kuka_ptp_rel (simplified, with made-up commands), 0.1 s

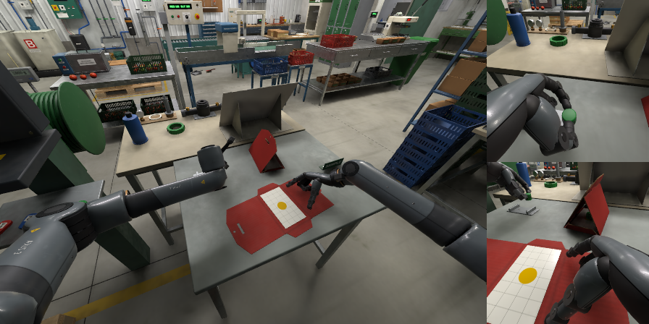R joints 27 62 -35 96 100 -52 4, 567 -210 843, -30 51 -81, 90 43 -7, 71, tips 17 -13 122, 29 105 124, 6 44 74, -13 41 66. L joints 50 42 -64 96 19 -73 133, 691 104 887, 39 -39 -84, -62 -78 7, 9, tips 17 -27 108, 25 -61 110, 6 -44 65, -13 -41 59. Torso joints 633. Base. Camera 134 1 1395, 75 1 -67, 2 -100 0

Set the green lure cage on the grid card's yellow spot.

R: GRIP(71.0)
L: PTP_REL {A1 -0.26, A2 -1.67, A3 -0.61, A4 1.41, A5 -1.56, A6 -1.96, A7 1.04}
L: GRIP(5.5)
